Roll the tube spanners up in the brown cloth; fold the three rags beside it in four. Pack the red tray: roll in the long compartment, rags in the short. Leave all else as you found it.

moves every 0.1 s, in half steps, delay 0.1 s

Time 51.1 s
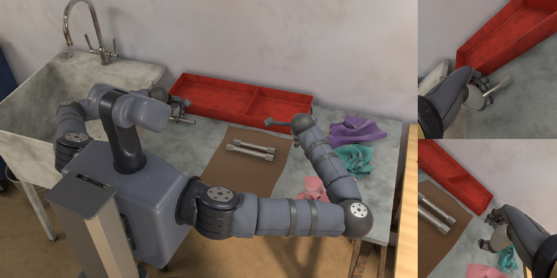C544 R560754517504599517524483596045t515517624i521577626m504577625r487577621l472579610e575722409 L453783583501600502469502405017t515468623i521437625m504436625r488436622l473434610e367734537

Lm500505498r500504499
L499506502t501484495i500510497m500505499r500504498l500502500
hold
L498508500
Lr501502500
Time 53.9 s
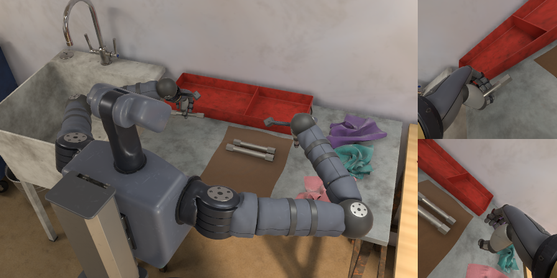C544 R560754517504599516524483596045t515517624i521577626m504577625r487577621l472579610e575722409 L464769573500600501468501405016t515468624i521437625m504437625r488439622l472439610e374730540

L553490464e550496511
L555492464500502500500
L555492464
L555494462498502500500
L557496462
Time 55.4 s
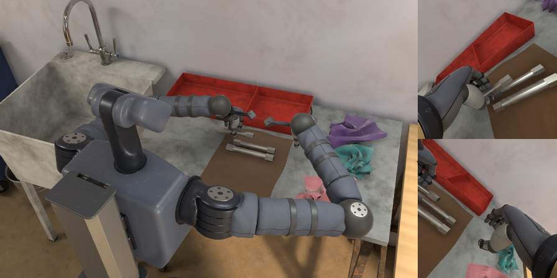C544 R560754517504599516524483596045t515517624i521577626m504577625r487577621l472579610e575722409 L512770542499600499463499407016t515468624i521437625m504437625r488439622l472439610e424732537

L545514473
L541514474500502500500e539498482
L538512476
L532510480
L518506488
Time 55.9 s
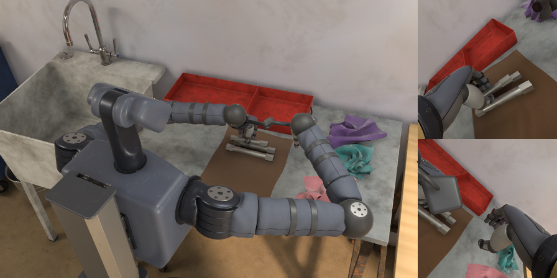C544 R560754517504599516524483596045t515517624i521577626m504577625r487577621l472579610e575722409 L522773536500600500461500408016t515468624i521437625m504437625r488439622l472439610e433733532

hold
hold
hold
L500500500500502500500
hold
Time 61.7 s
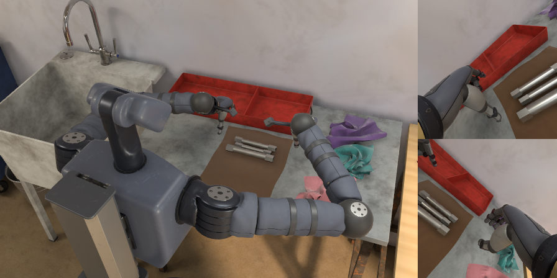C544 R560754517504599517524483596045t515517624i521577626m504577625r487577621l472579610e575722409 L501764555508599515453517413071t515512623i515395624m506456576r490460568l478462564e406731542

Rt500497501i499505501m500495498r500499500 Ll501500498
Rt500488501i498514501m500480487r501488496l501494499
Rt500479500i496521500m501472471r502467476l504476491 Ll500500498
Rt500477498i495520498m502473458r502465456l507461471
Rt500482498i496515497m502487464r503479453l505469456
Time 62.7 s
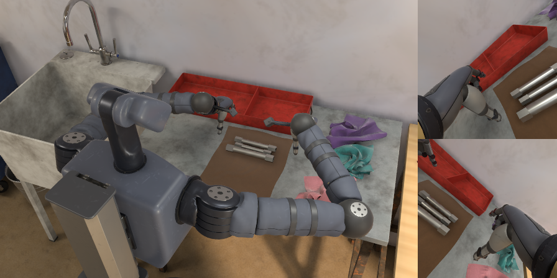C544 R560754517504599517524483596071t515488623i515605624m506544576r490540567l479538563e575722409 L501764555508599515453517413072t515512623i515395624m506456574r490460566l479461560e406731542

R498504507498500500500m500500499l500500498 L500500502500502500500
R497506511498498500500t500504501i500497501l501500499 L503502503499504502500t500495501
R496508515498498500500t501502501 L503502505t501497501i500502501
R496510515496498501500t501504501i500495501 L503502503498502500500t501497501i500505502
R494510518496498501500t500503501 L501504504496502501500t501495502i500510503m500500499r500500499l500500499
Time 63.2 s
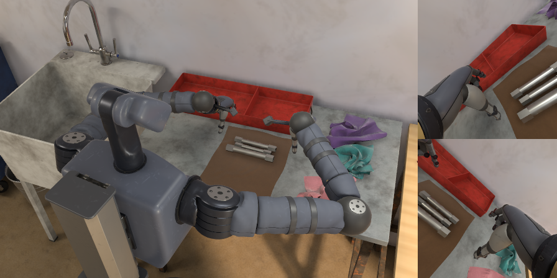C544 R560756520503599514523485596066t515491624i515601625m506544574r490540566l479539560e575723413 L502764556507599514451516414066t515508624i515398625m506456574r490460566l479461560e407730542

R494510518496498501500t500503501i500497501 L501504506496504501500t500498500i500503501m500500501r500499500
R495512520496498501500t500511502i500489502m500500498r500500499l500500499 L503502505496504501500t500497500i500502500m500500501r500500501
R495512520496498501500t500504500i500494500m500499500r500501500l500499500 L503502503497504503500r500500501
R495512520496498499500t500501499i500498499r500501500l500499500 L503502503497504503500i500501499
R495510520496498499500t500500499i500501499m500500501r500500501l500500501 L503504505496504501500t500492499i500502499
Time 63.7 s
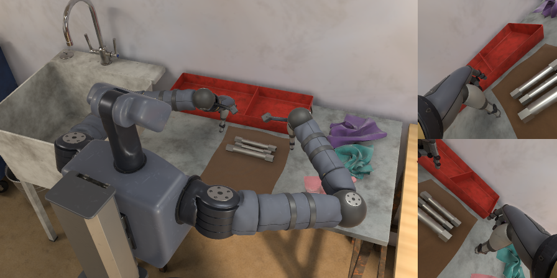C544 R558759525502599510521490597054t515499625i515592626m506543574r490541566l479539560e574725420 L503765557506599510448511415058t516503625i515404626m506456575r490460566l478461559e407730542

R493510522496498501500i500498499 L503504505496504501500i500503500
R493512522496498501500t500504500i500495500l500501500 L503504505497502503500t500492499i500505500
R493514522496498501500i500495500 L503504505497504503500i500505500
R493512522496498501500t500509499i500494500 L503504505497504503500t500495500i500509500
R495512520496498501500t500504500i500493500r500500499 L501504506497504503500t500495500i500503500m500500499r500500499
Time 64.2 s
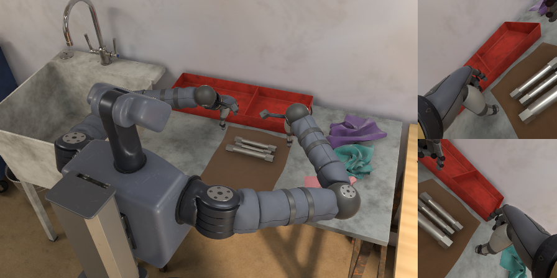C544 R556762531501600507519493598049t515502625i515588625m506544574r490540566l478539560e573726426 L504766558504600506445508417046t516494624i515410625m506456575r490460566l478461559e407730542

R493512520496498501500t499500500i500498500 L503502505496504501500t500497500i500502500
R495512520498498500500t500504500i500496500 L503502505496504501500t500496500i500504500
R495510520498498499500t500509500i500495500 L503504503497502503500t500495500
R494510518496498499500t500504500i500494500 L503504503499502502500i500504500
R494510518496498501500i500498500 L503502503499504502500t499496500i499504500
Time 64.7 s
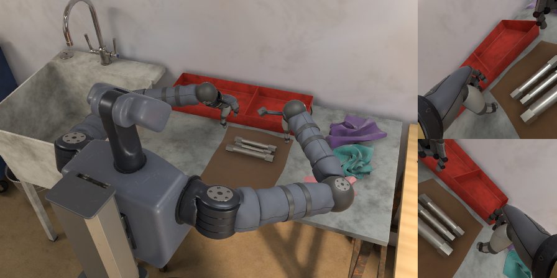C544 R555765536501600503517497598036t515511625i515580625m506544574r490540566l478539560e571727433 L504767559502600503442504418036t516488624i515417626m506456574r490460566l478461559e408730542

R494510518498498500500t500503500i500497500 L503502503496504501500t499497500i499505500
R496508515498498500500t500509500i500496500 L503502503496502501500t500497500i500505500
R497508513498498500500t500506499i500492499m500500499l500500499 L501504504499502502500t500497500i500505500
R496506509t500501500i500498500m500500499l501500500 Lt500497500i500504500
R499502504498500500500t500503500i500497500m500500499 L500500500t500496500i500505499
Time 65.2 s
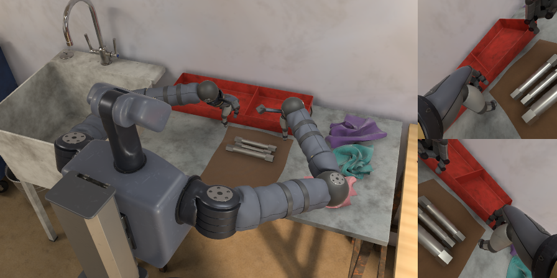C544 R554768541500600500515500599026t515517624i516573625m506544574r490540566l478539559e569728438 L505768561500600501440501420028t515483624i515423626m506456574r490460566l478461559e409730542

Rt501513498i501489498m500500498r500500498l500500498 Lt500499500i500502500
Rt500501500i500499500m500500501r500500501l500499500 Lt500496499i501506499
Rt499499500i499504500r500500501 Lt500500501i500499500
R500504500t499495501l500500501 L502504501498500500500t500501500i500499500
R500514502 L505512503t500501500e506496501
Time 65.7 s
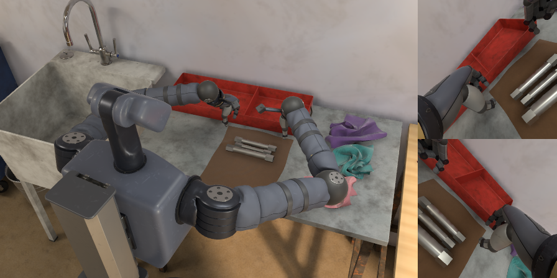C544 R554768541500600500515500599023t515520624i515572625m506543574r490540566l479539559e568728439 L505768561500600501440501420023t515480624i515427625m506456574r490460566l478461559e409730541

R501522504t500499500 L507520504498500500500
R501526506 L507524504498500500500
R503528505498500499500 L507528504496500501500
R503530505 L505530503
R503530505 L502530501
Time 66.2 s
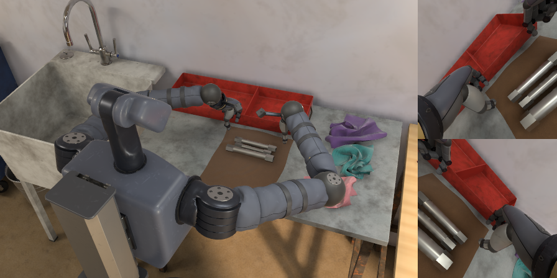C544 R554776542500600498515501599025t515519624i515574625m506544574r490540566l478539559e567731440 L507776562499600498440498420024t515480624i515426625m506456574r490460566l478461559e411732541

R501528504 L502530501500500500500
R500526502498500500500e497504503 L502528500498500500500
R500524502e498502500 L500524500
R500518502 L500516500
L500508500
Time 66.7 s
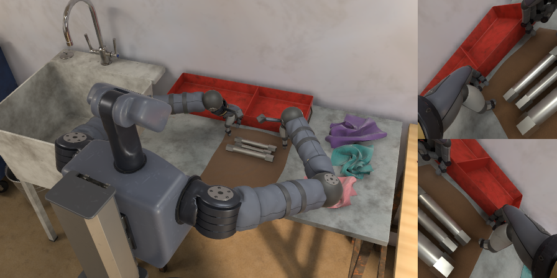C544 R555783543500600497515503599025t515519624i515574625m506544574r490540566l478539559e566733441 L507783562499600497440497420024t515480624i515426625m506456574r490460566l478461559e412735539

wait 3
R500502500 L500502500
R500504500
R500506498 L500502500
Ri500501501 L500504500
hold
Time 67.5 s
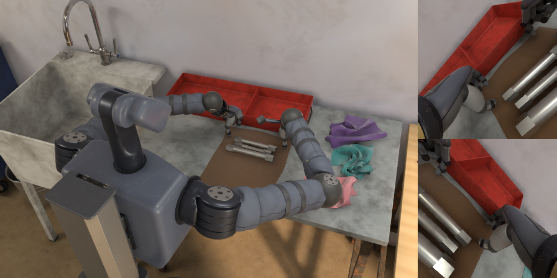C544 R555783543500600498515502599025t515519624i515574625m506544574r490540566l478539559e566733441 L507783562499600497440497420024t515480624i515426625m506456574r490460566l478461559e412735539

R500508500
L500504500
Li500499500
Ri500502500
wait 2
L500506500i500500501
hold
R500510500i500502501
Rt500502500i500499500 Lt500498500i500502500
R500512498t501505500i501496500m500500499r500500499 L498508500t500496500i500506499
R499512496t501511498i501491498m500500497r500500497l501500498 L498508499t500499501i500504500
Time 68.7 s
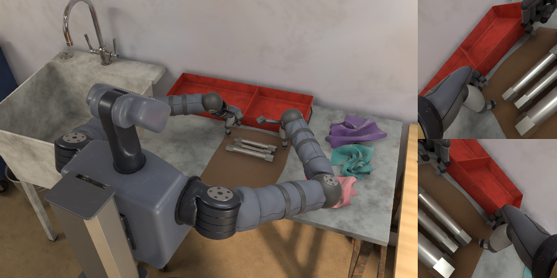C544 R555783543500600499515501599024t515520624i515573625m506543574r490540566l478539559e566734441 L507783562499600498440498420023t515479624i515426626m506456574r490460566l478461559e412735539

R501510494t501518496i502483496l501500497 L497508497t500497500i501505499
R500510492t502524493i504474493m500500497r500500497 L497506497t501489498i502513497m500500498r500500498l501500498
R500508492t502524491i503475491m500500497r500500497l501500497 L495506497t500498500i500502500m500500501r500500501l501500500
R501506494t502516494i502484494m500500497r500500497 L495506497t500492499i500508499m500500499r500500499l500500499
R501506496t501511496i501489496m500500497r500500497l500500498 L495504495t501485496i502514496m500500497r500499498l500499498
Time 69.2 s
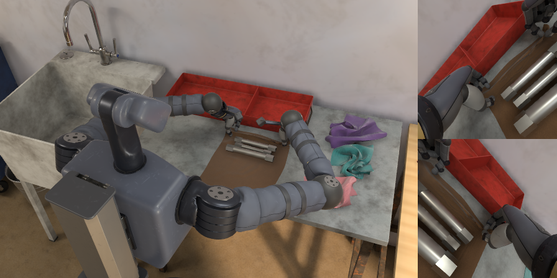C544 R554784542500600498515502599000t516540620i517554621m506544570r490540562l479539556e566734440 L507783561499600497440498420012t516472624i516435624m506457573r490460565l479461558e411736539

R501506496t502511497i502489497m500500497r500500497l500500498 Lt503471489i504527489r500500497l500500497
R501508494m500500497l500500498 L498504499t503473489i504525489m500500497r500500497l501499498
Rt501513496i502487496m500500497r500501498l500501498 L499502496t502480491m500500497r500500497l501499498
R500510492m500500497 L499504496t502479491i502519491m500500497r500500497l501499498
R500510492t501514495i502485494m500501498r499501499l500501499 L497508497t502478490i503521490m500500497r500500497l500500498
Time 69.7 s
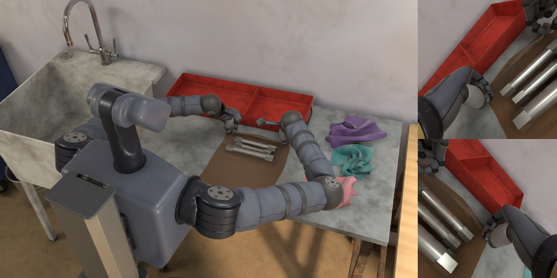C544 R554784541500600499515501599000t516540621i517555622m506544565r491540558l479540553e566734439 L506784560499600497440497420000t516460621i518446622m506456569r490460562l479460555e410736539

R500510492t502515494i503485494m500501498r499501499l500501499 L497508497t503477490i504522490m500500497r500500497l500500498
R501512494t502518493i503482492 L497510497i504523489m500500497l500500498
R501512494t503524489i505477488r500501499l500501499 L497510495t503476488i504524488m500500497r500499498l500499498
R498510492t502525488i503476487r500501499 Lt503475488m500499498
R498510492i501475487 L495512497t503474488i505524488
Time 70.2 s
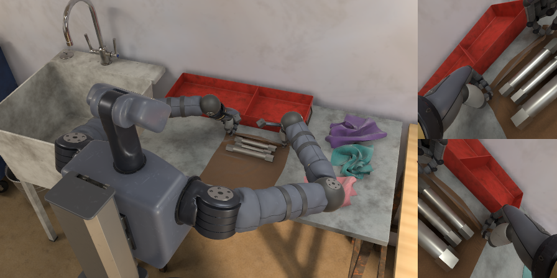C544 R554784540500600499515501599000t516541622i519555623m506545563r490542557l478541551e567734438 L506784559499600498440498420000t516460622i517446623m506456564r490459557l479459552e410737539

R502510493r500502499 L495510497m500499499r499499499
Rt504525488 Li505525487
Rt504526487i505474486 Lt503473487i505526487r499499499
L496512499r500499499
Li505526486
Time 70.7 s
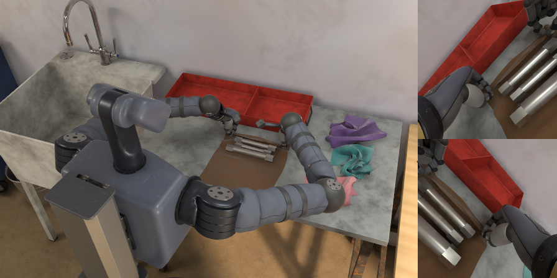C544 R553783539500600499515501599000t515541622i517554623m507545563r490543556l478542551e567734437 L505784558500600498440498420000t516461623i517447624m507455563r490458556l478459551e409737539

Lt503472486i505527486r500499499
Lt503471486
hold
Li505527485
L498512499t503470485
R503506497502500500500 L498508499502500501500
R503500495506500499500 L498502499506500499500
R503492495510500498500 L497494497509500496500
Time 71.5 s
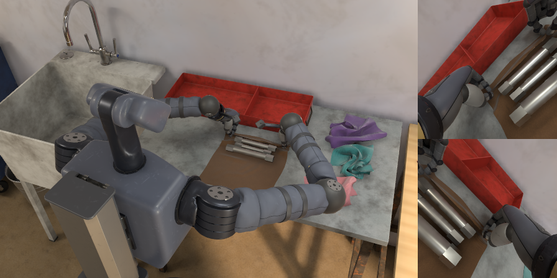C544 R554783539500600501515499599000t515541622i517554623m507545563r490543556l478542551e568734436 L505783558501600500440500420000t516461623i517447624m507455563r490457556l478459551e409737539

R501486496512502499500 L495486497511498493500
R499484494514500499500t504527487 L495484497513500493500
R499484494514500499500 L495486495513500493500
R500486492514500499500i505473486 L494488493513500493500
R498488492516500498500 L494490493514500490500
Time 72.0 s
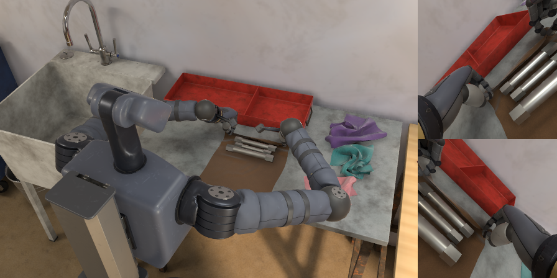C544 R553779538502599514515486598000t515541622i517555624m507545563r490543556l478542551e570735429 L504780557508599511441514421000t516461623i517447624m507455563r490457556l478459551e405738540

R495490489516500496500 L494490491514500490500
R494492485516500496500t504528486i505472485 L493490489512500491500
R494492485516500498500 L493492487512500491500
R494494483514500499500 L492494485510500491500
R494496485512500499500t504529486 L492496485509500494500
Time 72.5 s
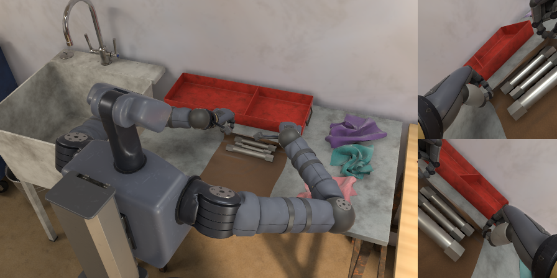C544 R552777535504596528515471595000t515540623i517554624m507545563r490543556l478542551e571737421 L503777554517596523443528423000t516461623i517447624m507455563r490457556l478459551e401740539

R495496487510500500500 L493496487509500494500e492502500
R496498491506500499500 L496498493
Rt504529485i505472484
L500500500500500500500
hold
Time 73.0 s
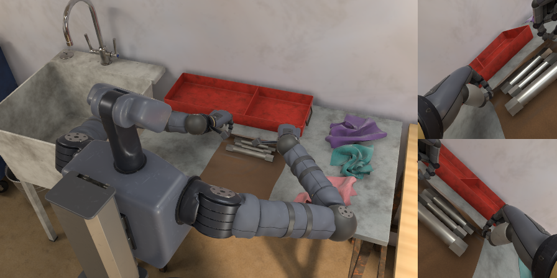C544 R551776533505594533515467593000t515540623i517554624m507545563r490543556l478542551e571738418 L502777553519594527444533424000t516461623i517447624m507455563r490457556l478459551e399741539

Ri505471484
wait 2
Rt504530485
R499500496502500500500 L497500497502500500500
R496498491508500498500 L494498491507500496500
R494498485512500499500 L492496485511500493500
R493496481514500499500 L491496482510500491500
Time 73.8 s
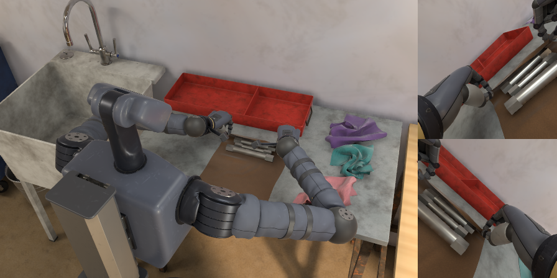C544 R551776532506593536514463592000t515540623i517554625m507545563r490543556l478542551e571739416 L502776552521593530444537426000t516461623i517447624m507455563r490457556l478459551e399741539

R491496480514500499500 L491498480510500491500
R490500478514500499500 L489500480510500491500
R490500478512498499500 L489500478510500491500
R490500478512500497500e497504472 L489500478510500491500
R490502478512500497500 L490502478511500493500
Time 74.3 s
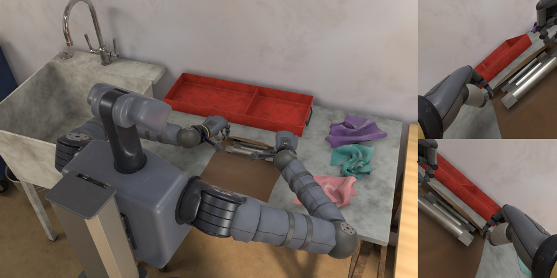C544 R548775526507587549513451586000t515540623i517554625m507545563r490543556l478542551e570742406 L499776546530587540448549430000t516460623i517447624m507455563r490457556l478459551e395746537

R490504478510500500500 L491502480509500494500
R491504480508500500500 L491504482507500496500
R492504483506500499500 L492504485505500497500e498504499
R495504489504500499500 L495504489503500497500
R499502494 L497502495
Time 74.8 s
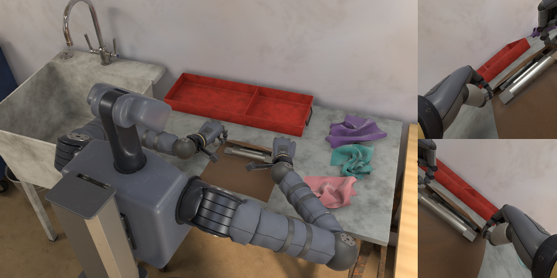C544 R546777521508583555513444582000t515541623i517554625m507545563r490543556l478542551e568745400 L497776542533583545451556434000t516460623i517447624m507455563r490457556l478459551e394749535

hold
hold
hold
R499500496 L497500497
R496502493 L496502493
R495502489 L495502489
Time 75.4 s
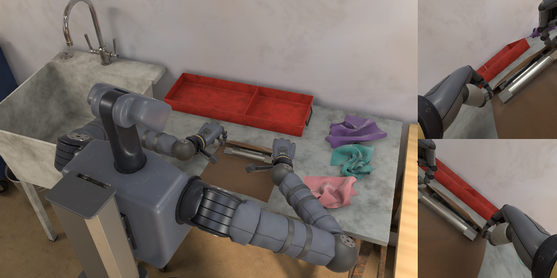C544 R545777521508583555513444582000t515541623i517554625m507545563r490543556l478542551e568745399 L497777541533583545450556434000t516460623i517447624m507455563r490457556l478459551e394749535

R495502489502500500500 L495502489
R495504489 L493502489
R496502491 L496502491498500500500
R497500495
L500500498
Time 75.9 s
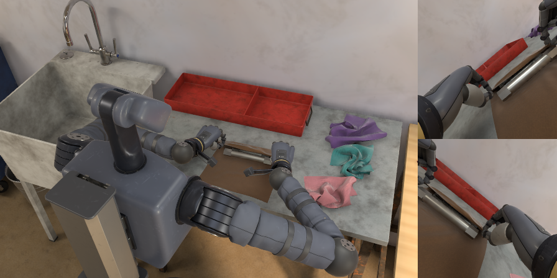C544 R544777518508583556513444582000t515541623i517554625m507545563r490543556l478542551e568745397 L496777538533583544450555433000t516460623i517447624m507455563r490457556l478459551e394750535

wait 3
Rt503523490i504477489m500500502r500499502l500499501 Lt502477491i504521490m500500502r500501502l500500501
R500500498t501507497i501493497m500499507r500497506l500499503 L498498499t501493498i501506498m500501507r500502506l501502505
Rt500495501i499504501m500499510r500497509l501497506 Lt499504501i499495501m500503508
R500498498t500493501i499506501l501498507 L498498499t500507501i499493501m500501508l501502506
R500498498t500490501i498510501m500500505 Lt499510501i498490501r500500502
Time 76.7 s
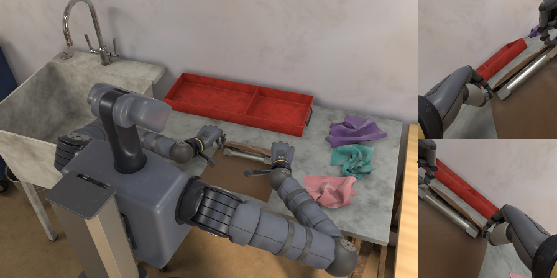C544 R544777518508583556513444582000t515539623i517554625m507543569r490540561l478540554e568745396 L496777538533583544450555433000t516461624i517446625m507457569r490459561l479460555e394751535

R500498498t500494500i499506500r500500502 L500498498t500506501i499494501m500499503r500500502l500500503
R500498498t500494500i499506500l500500501 L500498498t500506500i499494500r500500502
R499498496t500497500i500503500 L500498498t500503500i500497500r500500502
Rt500495500i500505500 L498500499t500504500i500496500r500500502
Rt500497500i500503500 L498500499i500497500
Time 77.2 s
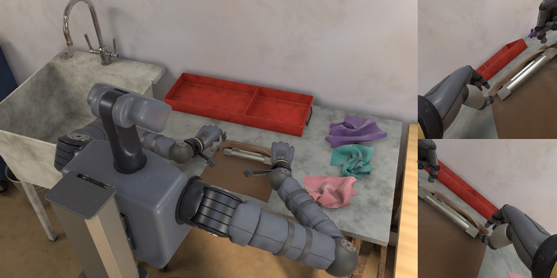C544 R544777517508583556513444582010t515529624i515564625m507544574r490540566l479539559e568744396 L495777537533583544450555433011t515471625i515435625m507456574r490459564l479461559e393751535

R498500500 Lt500502500
hold
hold
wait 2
R499488494494500499500t501498500i500503500 L497490495497500503500t500502500i500498500
R497478488488500501500t501496500i500505500 L493478489491502506500t500504500i500497500
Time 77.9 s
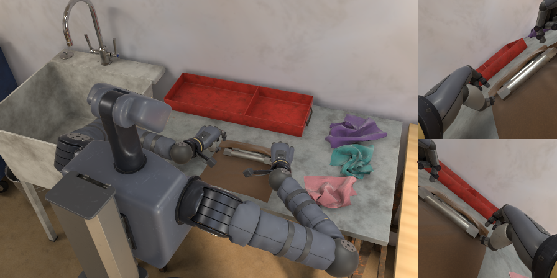C544 R544777517508583556513444582014t515527624i515567625m507544574r490540566l478539559e568745396 L495777537533583544450555433014t515473625i515433625m507456574r490459565l479461559e393751535

R494474483484500502500t500495500 L490472486488502509500t500505500i500496500
R493472481480500503500i500504500 L488470484484500510500e507476513
R493468481476500504500t500497500 L490468484482500512500t501503500i500496500e512472514
R493468481476500504500t500496500i500503500 L490468486483500514500t501503500e515474511
R496470483476500504500 L490470486481500515500t500503500i500497500e515476511
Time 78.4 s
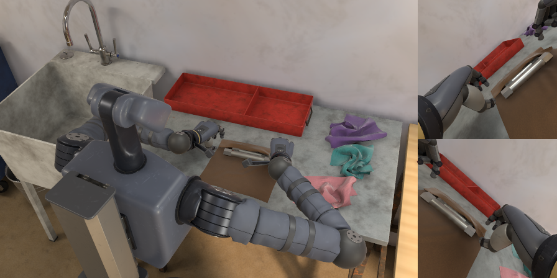C544 R542769512506592539514460591022t515521624i515573625m507544574r490540566l479539559e572733398 L492769533524592532445540427022t515479625i515427625m507456574r490459565l479461559e396744538

R494470485476498504500t500497500i500503500 L492472485481500513500t500503500i500497500
R495474487478498503500 L493474487482500512500
R495480489482500502500 L494478491484500512500
R496488493490500500500 L497486495t500501500
hold
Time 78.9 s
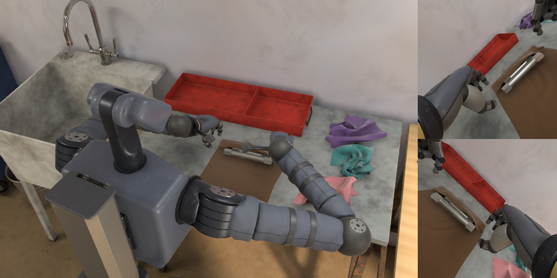C544 R541763507504597522514478596027t515518624i515576625m507544574r490540566l479539559e574729402 L489763529514597518441522422027t515482624i515424626m507456574r490459565l479461559e399740539

hold
hold
R503500505494508501500t500498500i500501500 L485498508499500502500
R507500511488514503500t500497500i500503500 L471496515497500503500
R508500515486516503500 L462496522497500503500
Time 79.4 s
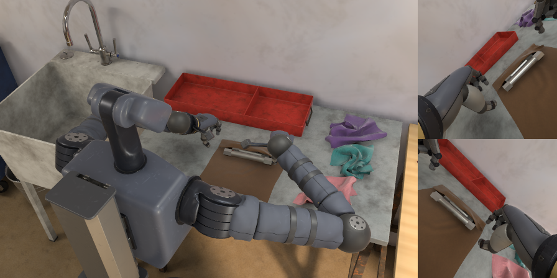C544 R541763508503599516520484597029t515516624i515577625m507544574r490540566l479539559e574730406 L486762530512598516441520422027t515482624i515424626m507456574r490459565l479461559e396739540

R508504515484518504500t500496500i500504500 L458496523495500503500
R508506515484518504500 L456494521495500503500
R510508514484518504500t500496500i500503500 L454494522495500503500e446484499
R510510514485518506500i500502500 L448496523495500503500e439480496
R507512513487516505500t500497500i499503500 L446496523495500503500e437482493
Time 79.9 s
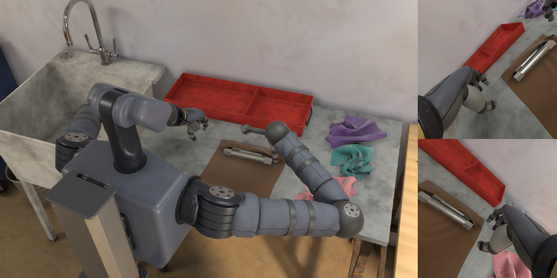C544 R544764511501600503535497594036t515512624i515582625m507544574r490540566l479539559e573731415 L475761536509599512441515421027t515482624i515424626m507456574r490459565l479461559e384737540

R505514511488514503500t501497500i500503500 L445498526495500505500e436480491
R504514509489514505500t500497500i500503500 L444498524495500505500e435482487
R506518509491512504500t500496500i500503500 L444498524495500503500
R506520507493508504500i500503500 L444498524495500503500
R503520503496506501500t500496500i500504500 L444500524495500503500
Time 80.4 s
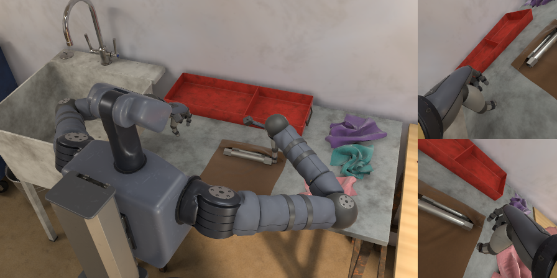C544 R545769513495600492547510588043t515507624i515586625m507544574r490540566l479539559e571733424 L458760543505600506440508420027t515482624i515424626m507456574r490459565l479461559e362731536

R500518502498504500500 L446500521495500503500
R500520502 L447500521495500505500
R500524500e501500496 L451502518495502505500
R500528500e501500496 L453502518497502503500
R500526500e497510497 L454504515497502503500
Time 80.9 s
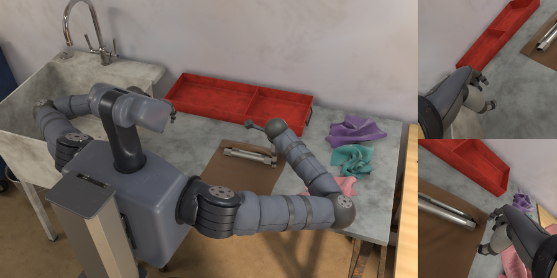C544 R545776514495599491548511587047t515504624i515589625m507544574r490540566l479539559e571735424 L444760549501600502439503421027t515482624i515424626m507456574r490459565l479461559e347725528

R498526500 L460504514497504503500
R500524500 L468504512497504503500
R500514500 L481502507
L494500501
hold
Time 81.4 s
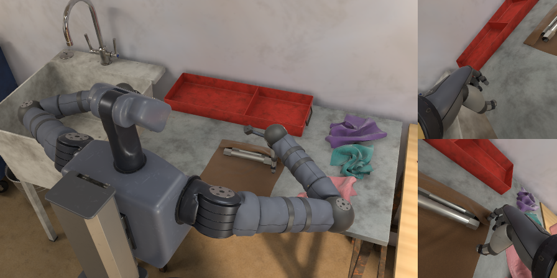C544 R545780514495599491548511587047t515504624i515589625m507544574r490540566l479539559e570737423 L436761551500600500437500422027t515482624i515424626m507456574r490459565l479461559e341722524

hold
R497500495
R494500491
R491500490
R491500490 L500500500
R490500494
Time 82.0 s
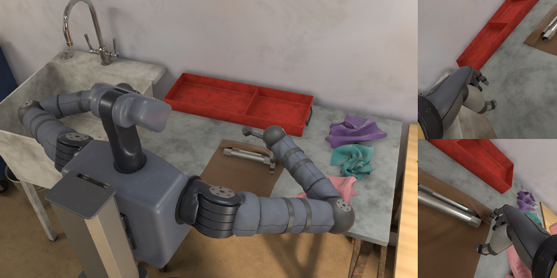C544 R544781512495599491548510587047t515504624i515589625m507544574r490540566l479539559e570737422 L437761551500600500437500422027t515482624i515424626m507456574r490459565l479461559e341722524

R491500496
R490498500500498500500
R488496503
R485494506
R485494506
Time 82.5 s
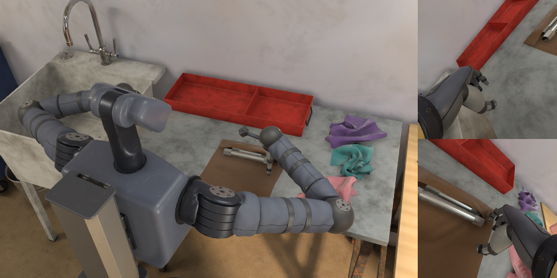C544 R541780512495599491548510587047t515504624i515589625m507544574r490540566l479539559e570738423 L437761551500600500437500422027t515482624i515424626m507456574r490459565l479461559e341722524

R485492508
R485492508
R485494508
R485494508
R485494508
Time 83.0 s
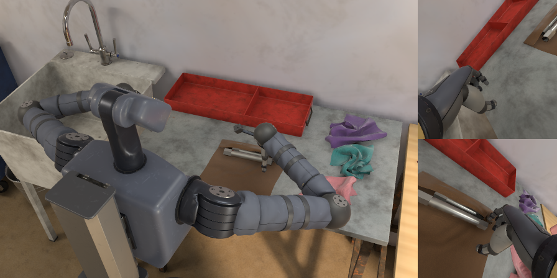C544 R537778514495599491548510587047t515504624i515589625m507544574r490540566l479539559e569738427 L437761551500600500437500422027t515482624i515424626m507456574r490459565l479461559e341722524

R485494508
R485498508
R485500508
R485500508
R485500508
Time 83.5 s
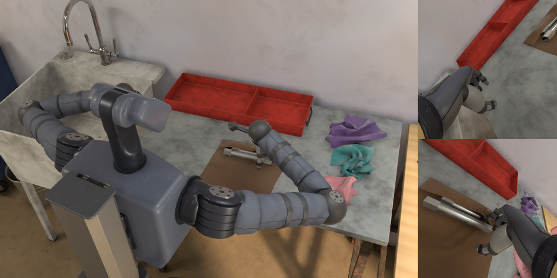C544 R532777516495599491548510587047t515504624i515589625m507544574r490540566l479539559e567739432 L437761551500600500437500422027t515482624i515424626m507456574r490459565l479461559e341722524

R485500506
R487500505
R487500505
R487500505
R489500505
